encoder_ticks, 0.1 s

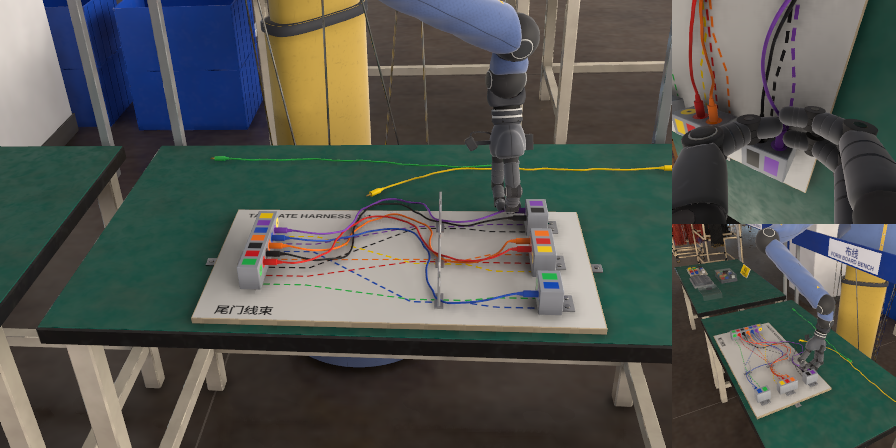R joints 75 31 -113 92 -63 -35 13, 779 -224 43, 29 -22 -93, -70 62 -36, 0, tips 0 -13 160, 15 4 159, -15 10 162. Torso joints 941. Base. Camera 1666 -1318 882, -68 51 -52, 62 78 -6
2897,2398,767,3089,1328,1645,2190,0,0,-13,160,15,4,159,-15,10,162,941,0,0,2048

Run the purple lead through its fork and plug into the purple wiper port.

2898,2396,768,3088,1327,1645,2190,21,0,-24,160,15,23,160,-15,23,160,941,0,0,2048
